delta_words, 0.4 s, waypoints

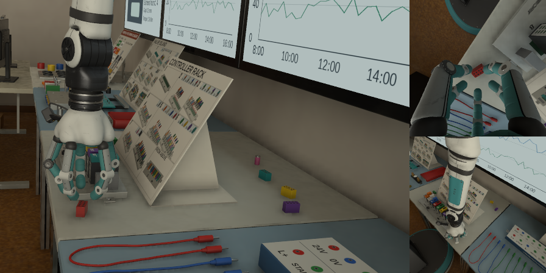R -196 326 857, 0 100 0, 100 0 4, 46, tips 0 -31 147, 29 -9 146, 18 25 146, -18 25 147, -30 -9 146. Base. Camera 1160, 2 24 97, 100 -9 0

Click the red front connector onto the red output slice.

R down 32 away 4 close 1t500500500i500500500m500500500r500500500l501500500 B500500500
